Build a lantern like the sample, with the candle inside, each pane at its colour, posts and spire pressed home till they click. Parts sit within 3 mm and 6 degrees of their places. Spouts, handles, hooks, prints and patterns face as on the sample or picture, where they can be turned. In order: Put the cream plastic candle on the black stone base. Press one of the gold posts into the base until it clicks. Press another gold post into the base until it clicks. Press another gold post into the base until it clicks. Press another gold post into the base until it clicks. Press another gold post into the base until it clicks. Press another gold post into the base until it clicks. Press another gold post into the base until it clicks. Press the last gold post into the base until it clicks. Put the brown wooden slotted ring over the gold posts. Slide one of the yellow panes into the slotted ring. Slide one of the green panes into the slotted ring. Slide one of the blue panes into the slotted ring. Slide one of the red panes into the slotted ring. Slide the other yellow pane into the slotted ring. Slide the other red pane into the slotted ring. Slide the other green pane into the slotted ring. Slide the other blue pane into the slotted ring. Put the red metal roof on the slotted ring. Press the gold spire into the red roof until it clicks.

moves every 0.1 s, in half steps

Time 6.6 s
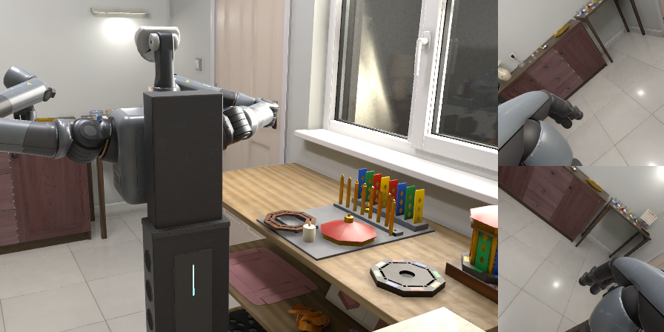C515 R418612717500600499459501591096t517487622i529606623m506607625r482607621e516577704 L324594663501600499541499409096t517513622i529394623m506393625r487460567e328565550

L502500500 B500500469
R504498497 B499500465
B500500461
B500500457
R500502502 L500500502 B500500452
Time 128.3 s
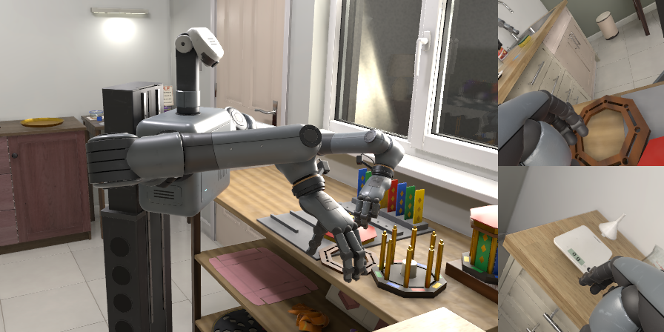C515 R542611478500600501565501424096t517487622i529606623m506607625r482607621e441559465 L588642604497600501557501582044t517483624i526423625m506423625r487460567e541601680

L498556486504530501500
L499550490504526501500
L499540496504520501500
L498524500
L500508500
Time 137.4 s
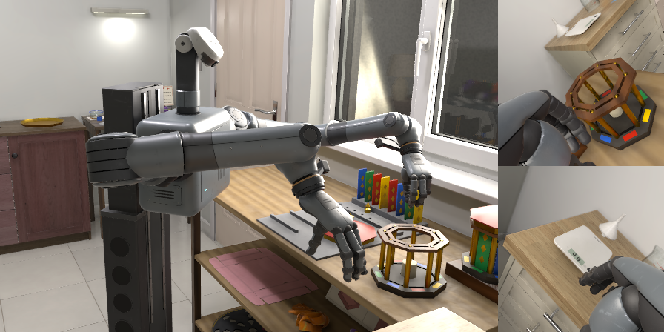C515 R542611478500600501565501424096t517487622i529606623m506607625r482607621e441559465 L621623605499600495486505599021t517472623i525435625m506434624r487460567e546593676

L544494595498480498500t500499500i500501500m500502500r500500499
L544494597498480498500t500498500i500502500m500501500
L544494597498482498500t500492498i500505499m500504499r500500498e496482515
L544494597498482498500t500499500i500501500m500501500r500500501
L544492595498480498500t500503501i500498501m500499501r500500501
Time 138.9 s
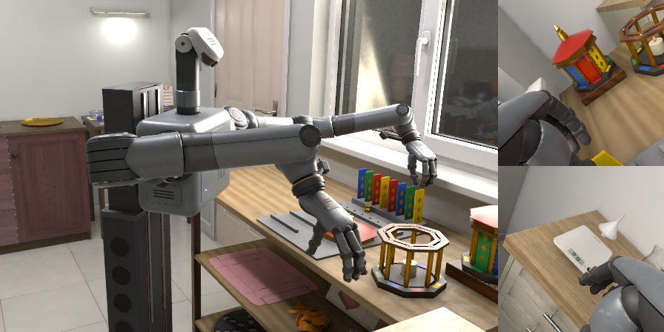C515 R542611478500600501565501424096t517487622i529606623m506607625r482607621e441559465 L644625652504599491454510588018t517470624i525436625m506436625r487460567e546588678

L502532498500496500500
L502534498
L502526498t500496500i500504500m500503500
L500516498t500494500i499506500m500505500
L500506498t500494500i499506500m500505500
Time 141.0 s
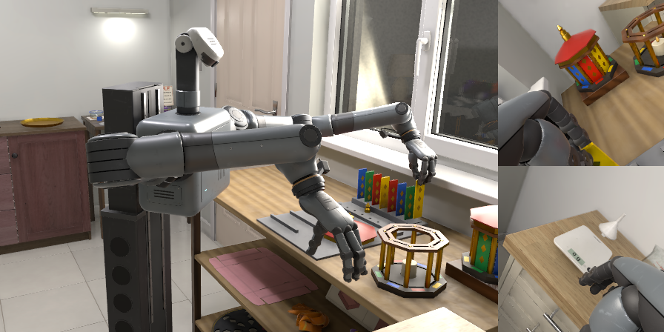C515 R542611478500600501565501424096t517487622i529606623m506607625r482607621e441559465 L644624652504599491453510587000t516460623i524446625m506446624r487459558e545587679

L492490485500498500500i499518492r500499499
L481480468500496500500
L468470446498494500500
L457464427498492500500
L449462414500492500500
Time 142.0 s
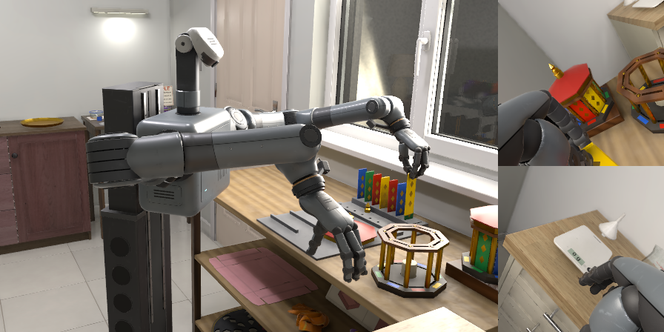C515 R542611478500600501565501424096t517487622i529606623m506607625r482607621e441559465 L623608618504600491442510581000t516460623i524446625m506446624r487458557e537584691

L449460410498492502500
L449462412498492500500
L449466412498492500500
L447468411498492502500
L447474409498490502500
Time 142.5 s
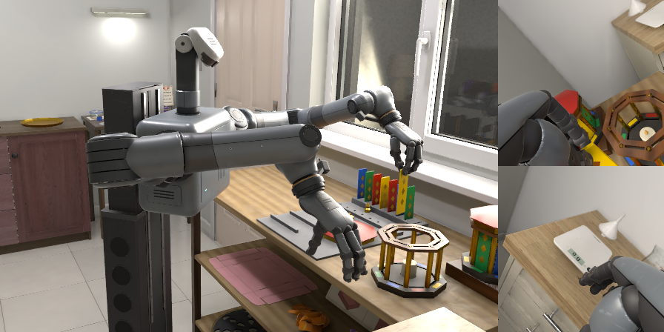C515 R542611478500600501565501424096t517487622i529606623m506607625r482607621e441559465 L609598594504599491436510576000t516460623i524446625m506446624r487458557e542583685

L449480410498490502500
L454490422500492502500
L462502435500494500500
L476516461
L490526483
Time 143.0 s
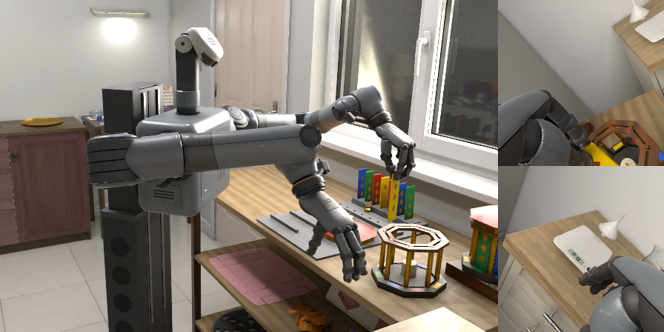C515 R542611478500600501565501424096t517487622i529606623m506607625r482607621e441559465 L598597575504600491431509571000t516460623i524446625m506446624r487458557e548584676

L497518496
Le499494504
L500500500
hold
L500500500500498502500
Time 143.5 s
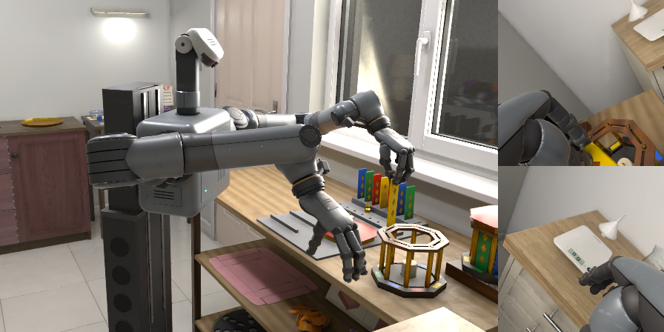C515 R542611478500600501565501424096t517487622i529606623m506607625r482607621e441559465 L597599574504600491431509571000t516460623i524446625m506446624r487458557e548584676

L500506502500496502500
L500512500500496500500
L500518500
L498522500
L498514500
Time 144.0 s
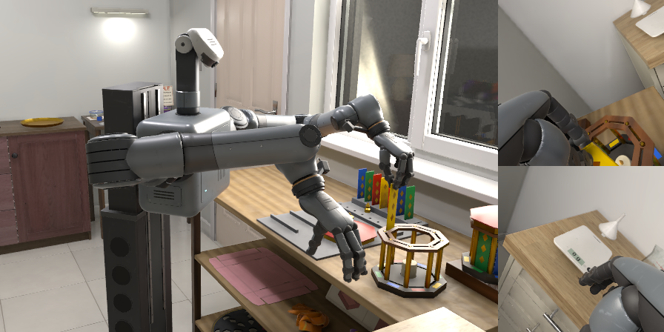C515 R542611478500600501565501424096t517487622i529606623m506607625r482607621e441559465 L597603574503600491429509570000t516460623i524446625m506446624r487458557e547586676

L500504500t506471486r500499499
hold
hold
L500518500
L500540500
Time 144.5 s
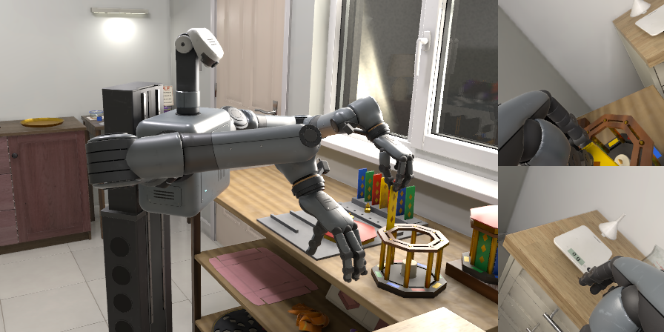C515 R542611478500600501565501424096t517487622i529606623m506607625r482607621e441559465 L597605574503600491429509570000t517461623i524446625m506446624r486457556e547587677

L500558500
L500568500
L500572500500502500500
L500568500
L500558500
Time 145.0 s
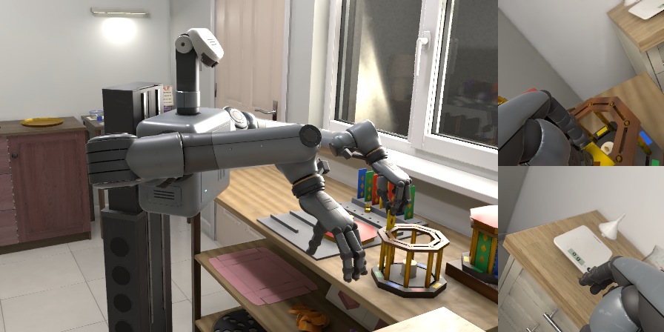C515 R542611478500600501565501424096t517487622i529606623m506607625r482607621e441559465 L597622574503600491430509570000t517461623i524446625m506446624r486457556e545594678

L500546500
L500534500
L500524500
L500512500
hold
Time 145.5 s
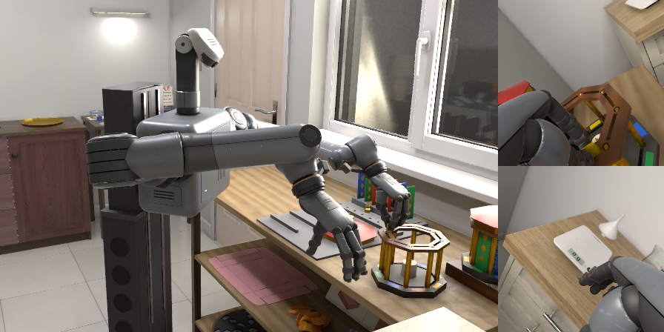C515 R542611478500600501565501424096t517487622i529606623m506607625r482607621e441559465 L597630574503600491430509570000t517461623i524446625m506446624r486457556e543598678

L500504502
hold
L500504502500500502500t504478491i499514494m500509496
L500502500t501492497i500505498m500503498
Lt500501500i500499500m500499500
Lt500501500i500499500
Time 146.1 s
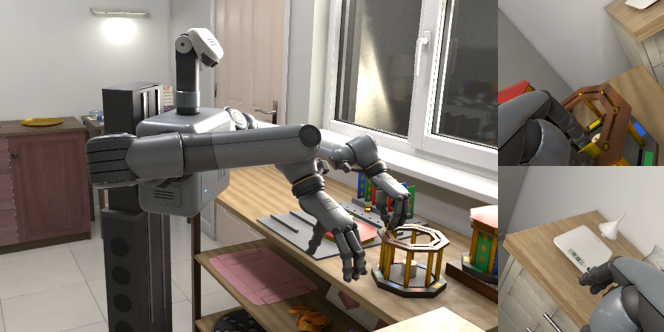C515 R542611478500600501565501424096t517487622i529606623m506607625r482607621e441559465 L597630574503600491430508570001t517462623i524445625m506444624r486457556e543598678

L500502502t500502500i500498500m500499500
Lt500502500i500498500m500498500
Lt500506500i501492500m500494500r500501502
Lt500510500i501491499m500491500r500501505
Lt500512500i501494499m500494500r500501505
Lt500511501r500501505
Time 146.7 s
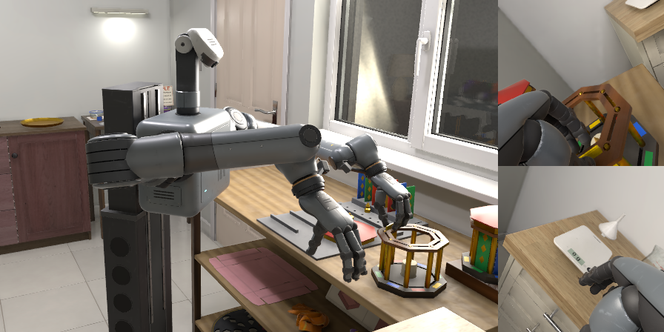C515 R542611478500600501565501424096t517487622i529606623m506607625r482607621e441559465 L597630574503600491430508570016t517468622i525436625m506436624r487458561e543598678

Lt500509501r500501505
L500500500r500501504
L500482500t500500501r500501503
L500466502t500496500
L508464517500502498500t500495500
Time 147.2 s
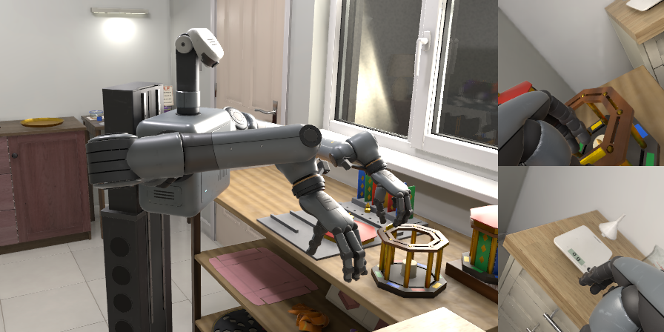C515 R542611478500600501565501424096t517487622i529606623m506607625r482607621e441559465 L597627574502600491429508570023t517475624i525436624m506436624r487460566e544597678

L518470538500504498500t500496500
L529482565500508500500
L538490585500508500500
L544494595500508498500e466466547
L544496597500510498500e469462541
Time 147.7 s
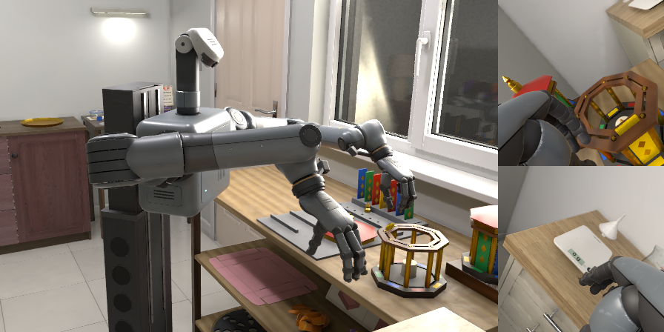C515 R542611478500600501565501424096t517487622i529606623m506607625r482607621e441559465 L606623592503599490434509575019t517471624i525436624m506436624r487460566e538589689

L544496597502510500500e471472534
L544496597502510500500e474478528
L544498597500510498500
L544496597500508498500
L544496597502508500500
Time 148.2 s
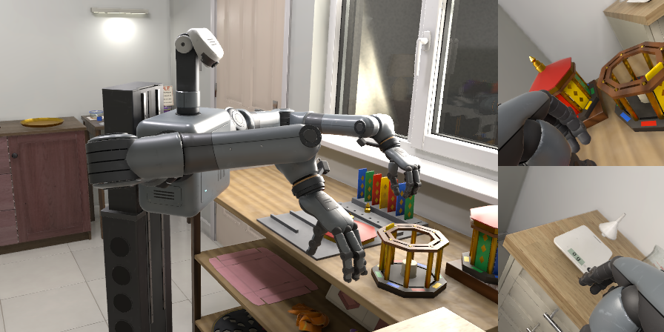C515 R542611478500600501565501424096t517487622i529606623m506607625r482607621e441559465 L618622618504599490441511580019t517471624i525436624m506436624r487460566e531583696

L544496597502510500500
L544498597502510500500
L544498597502510498500
L544498597502510498500
L544498597502508498500
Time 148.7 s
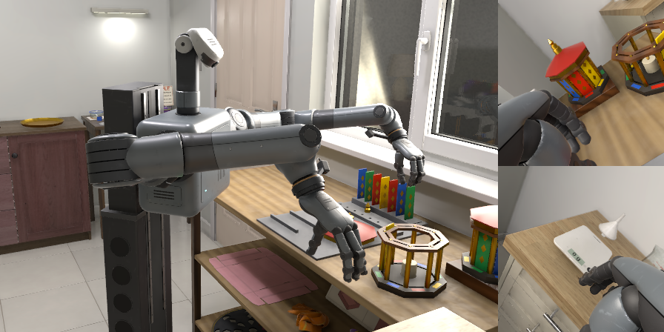C515 R542611478500600501565501424096t517487622i529606623m506607625r482607621e441559465 L631621645504599490449511586019t517471624i525436624m506436624r487460566e534585693

L541502587502508500500
L535508574502508500500
L521518548
L510524525502502500500
L504516512
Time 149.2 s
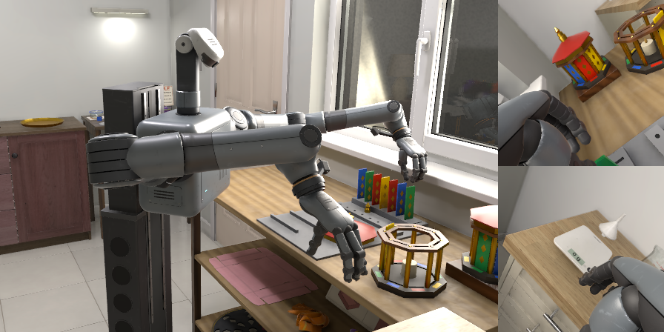C515 R542611478500600501565501424096t517487622i529606623m506607625r482607621e441559465 L639624661504599490454511588019t517471624i525436624m506436624r487460566e541586686

hold
hold
L500500500
L500504500
L502516500
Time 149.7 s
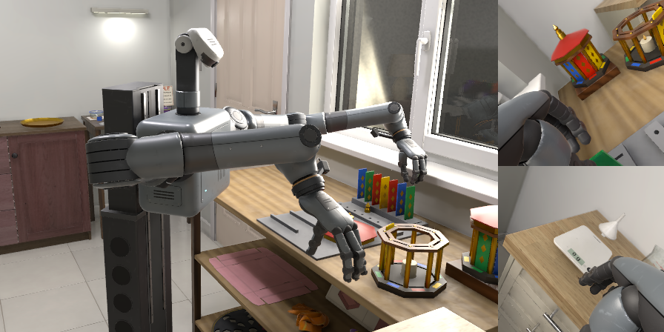C515 R542611478500600501565501424096t517487622i529606623m506607625r482607621e441559465 L639626661504599490454510588019t517471624i525436624m506436624r487460566e541586686

L504530497500500498500
L504532497e496504501
L501528496t500497500i500502500m500502500e498504500
L500516498t500495500i500504500m500505500
Lt500495500i500504500
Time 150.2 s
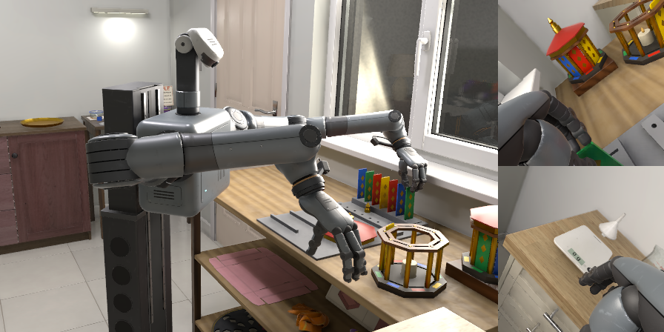C515 R542611478500600501565501424096t517487622i529606623m506607625r482607621e441559465 L639633661505599490454511588012t517468624i525438625m506439624r487460566e541588685

L500500500t500495500i500505500m500505500
Lt499495500i500505500m500505500
Lt499495500i500505500m500505500
Lt500495500i500505500m500505500
Lt500499500i500505500m500501500
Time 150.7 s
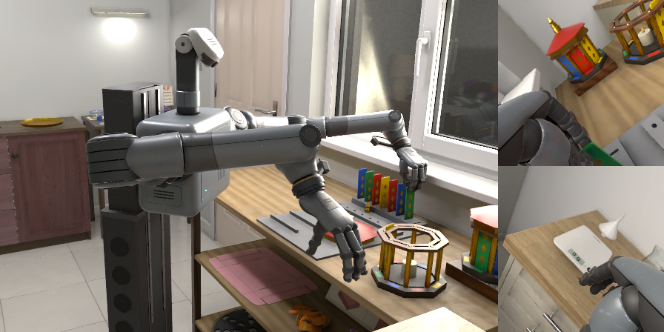C515 R542611478500600501565501424096t517487622i529606623m506607625r482607621e441559465 L640633661505599490454511588001t516463624i524444625m506445625r487460566e541588685

Lt501493498i500503499m500503499
Lt502481492i499507496m500508495r500499498
Lt504470486i499512494m500513493r500500497
L500498500t504470485i499514493m500514492r500500497
L498482502i499515493r500500497
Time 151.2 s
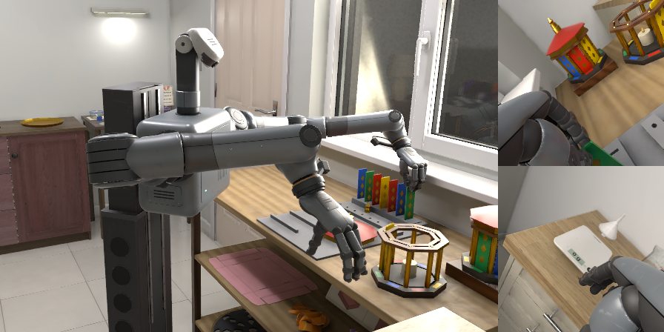C515 R542611478500600501565501424096t517487622i529606623m506607625r482607621e441559465 L640632661505599490455511588000t516459623i524445624m506445624r487460563e541588685

L498466502r500500497
L496458503r500500497
L497462505t505472486r500500497
L499476504
Lr500499498
